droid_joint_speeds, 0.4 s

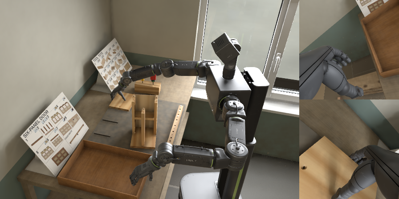R joints 76 34 -101 31 90 -44 23, 676 -416 854, -15 6 -99, 93 -34 -16, 81, tips 13 -11 103, 18 88 105, 4 90 105, -11 90 102, -24 88 86. L joints 89 81 -85 89 84 -57 10, 539 482 1049, -1 -1 -100, -100 0 1, 61, tips 12 -2 105, 18 -76 105, 3 -76 105, -11 -77 102, -23 -78 91. Torso joints 749. Base. Camera 575 1369 2134, -6 -81 -58, -100 6 2

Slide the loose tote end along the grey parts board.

[0.24, 0.47, -0.39, 1.07, -0.43, 0.08, 0.85, 0.00, 0.000, 0.000, 0.000, 0.000, 0.000, 0.000, 0.000, 0.000, 0.000, 0.000, 0.000, 0.000, 0.000, 0.000, 0.000, 0.00, 0.00, 0.00, 0.00, 0.00, 0.00, 0.00, 0.24, 0.000, 0.000, 0.000, 0.000, 0.000, 0.000, 0.000, 0.000, 0.000, 0.000, 0.000, 0.000, 0.000, 0.000, 0.000, 0.000, 0.000, 0.000, 0.000]
